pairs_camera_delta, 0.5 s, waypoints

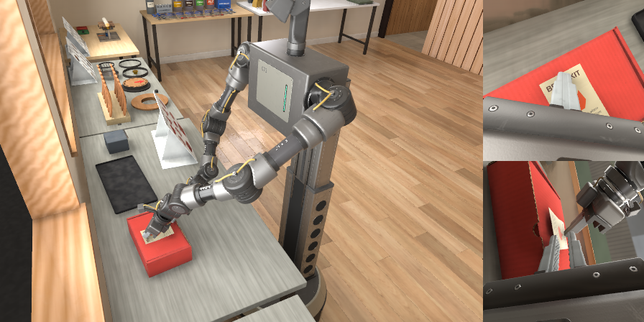R -282 228 1444, -43 60 -68, -9 -78 -62, 15. L -367 283 1378, -59 60 54, 18 -56 81, 0. Base. Camera 1125, 3 -82 -57

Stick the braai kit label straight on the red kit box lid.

R: position x=-2 y=-57 z=+33 rotation rx=-0.1 ry=+0.0 rz=-0.1 grip=+40 | L: position x=+0 y=+1 z=+0 rotation rx=+0.0 ry=+0.2 rz=-0.2 grip=+1 | base forward=+0 left=+0 turn_left=+0.0
